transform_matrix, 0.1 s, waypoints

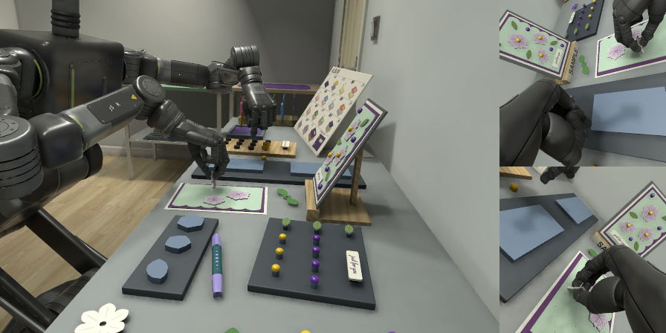R 469 -63 42, 19 5 -98, 89 42 19, 0, tips 15 42 124, 23 54 125, 6 54 125, -9 41 59, -21 40 54. L 514 127 93, 0 0 -100, -66 75 -1, 0, tips 21 -44 80, 17 -48 124, 7 -44 74, -10 -40 66, -22 -39 60. Base. Camera 763 -785 325, -26 91 -32, 96 28 3
right matrix: -0.420 0.888 0.188 0.469 0.907 0.418 0.053 -0.063 -0.032 0.193 -0.981 0.042; gripper: 0.000; thumb: 0.015 0.042 0.124; index: 0.023 0.054 0.125; middle: 0.006 0.054 0.125; ring: -0.009 0.041 0.059; little: -0.021 0.040 0.054
left matrix: -0.755 -0.656 0.004 0.514 -0.656 0.755 -0.003 0.127 -0.001 -0.005 -1.000 0.093; gripper: 0.000; thumb: 0.021 -0.044 0.080; index: 0.017 -0.048 0.124; middle: 0.007 -0.044 0.074; ring: -0.010 -0.040 0.066; little: -0.022 -0.039 0.060
base: 0.000 0.000 0.000

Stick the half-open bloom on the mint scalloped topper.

right matrix: -0.418 0.866 0.274 0.466 0.908 0.406 0.101 -0.066 -0.024 0.291 -0.956 0.040; thumb: 0.016 0.052 0.121; index: 0.022 0.049 0.124; middle: 0.006 0.049 0.122; ring: -0.010 0.041 0.058; little: -0.021 0.041 0.052
left matrix: -0.755 -0.655 0.014 0.514 -0.656 0.755 -0.013 0.126 -0.002 -0.019 -1.000 0.093; thumb: 0.021 -0.045 0.081; index: 0.017 -0.047 0.124; ring: -0.010 -0.039 0.067; little: -0.022 -0.038 0.060
